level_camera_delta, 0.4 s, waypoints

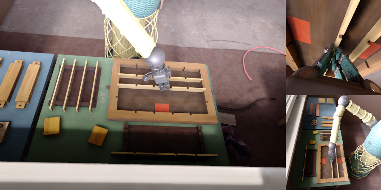R 196 794 527, 38 93 0, 0 0 100, 6. Camera 836, 9 86 51, 99 -10 0

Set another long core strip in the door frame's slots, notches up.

R501509500500500500494
